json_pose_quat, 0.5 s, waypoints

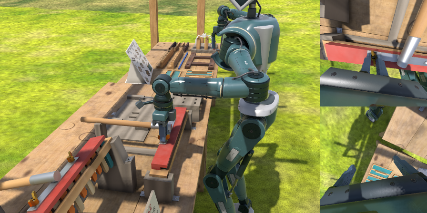R 266 -381 266, -1 0 -100, 64 77 -1, 110. L 194 580 143, 1 0 -100, 18 -98 0, 16. Base. Camera -235 1397 703, 43 -80 -43, -89 -46 -3
{"right": {"position": [0.266, -0.381, 0.266], "rotation": [0.002, -0.340, -0.941, 0.002], "gripper": 0.110}, "left": {"position": [0.194, 0.580, 0.143], "rotation": [0.002, 0.996, 0.089, 0.003], "gripper": 0.016}, "base": [0.000, 0.000, 0.000]}

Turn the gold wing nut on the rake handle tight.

{"left": {"position": [0.195, 0.580, 0.142], "rotation": [0.000, 0.872, -0.489, 0.001], "gripper": 0.000}}
